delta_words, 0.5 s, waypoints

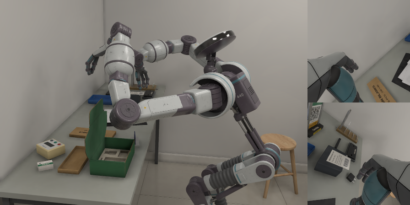R -64 594 2143, 11 99 -8, 36 3 93, 58, tips 22 19 153, 30 97 154, 6 97 154. L -264 386 1647, -1 100 0, 95 1 -31, 119, tips 22 14 152, 30 -130 154, 6 -130 154. Base. Camera 764, 1 32 95, 100 -3 0

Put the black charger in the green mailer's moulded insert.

R near 1 tipaway 0 open 1t501499500i500500500m500500500 L near 1 tipaway 0 B508493422
